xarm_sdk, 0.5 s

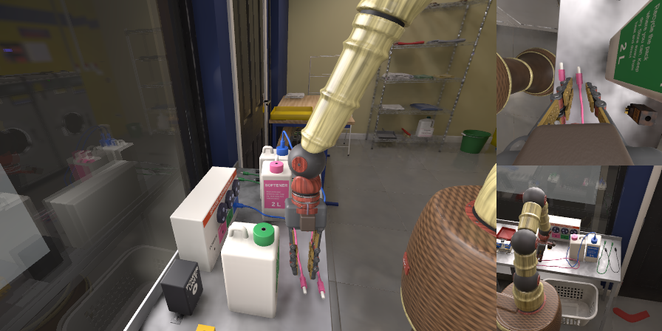R 448 145 44, -7 18 -98, 94 34 0, 28. Camera 383 574 539, 39 -81 -44, -91 -41 -5
arm.set_servo_cartesian([448.3, 145.3, 44.2, -179.9, -10.8, 110.0])
arm.set_gripper_position(182)

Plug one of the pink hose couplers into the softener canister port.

arm.set_servo_cartesian([449.4, 146.5, 33.7, -180.0, -11.0, 109.6])
